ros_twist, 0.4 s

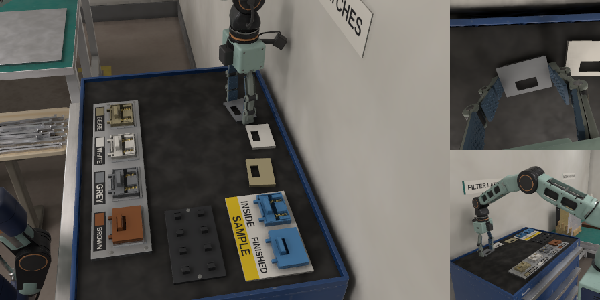R 677 66 20, 0 0 -100, 22 -97 0, 77. Camera 454 -837 716, 15 73 -67, 98 -18 2

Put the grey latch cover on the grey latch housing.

twist: {linear: {x: -0.030, y: -0.023, z: 0.043}, angular: {x: 0.00, y: 0.00, z: -0.03}}
gripper: {position: 0.074}
